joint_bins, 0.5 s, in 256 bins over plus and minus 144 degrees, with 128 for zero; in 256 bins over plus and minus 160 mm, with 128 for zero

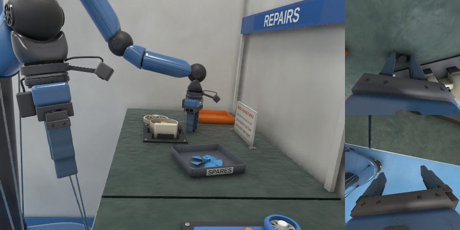R joints 34 8 103 5 -102 109, 451 -442 146, 17 -2 -98, 62 -78 12, 94. L joints 7 27 53 0 -80 161, 576 281 17, -1 0 -100, -21 -98 0, 38. Torso joints 777. Base. Camera 700 -825 335, -18 95 -24, 98 20 7

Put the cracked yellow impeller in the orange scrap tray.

128 128 128 128 128 128 255 128 118 155 131 118 128 102 128 128 128 128
